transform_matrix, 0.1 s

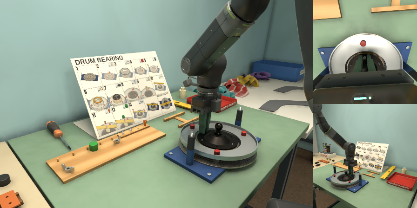R 339 -354 904, -1 0 -100, -47 -88 0, 12. Base. Camera 320 348 1239, 24 -91 -34, -96 -27 2
matrix: 0.880 -0.475 -0.006 0.339 -0.475 -0.880 0.003 -0.354 -0.007 0.000 -1.000 0.904; gripper: 0.012
base: 0.000 0.000 0.000

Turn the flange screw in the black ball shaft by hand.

matrix: 0.962 -0.273 -0.002 0.338 -0.273 -0.962 -0.005 -0.353 -0.001 0.005 -1.000 0.904; gripper: 0.022
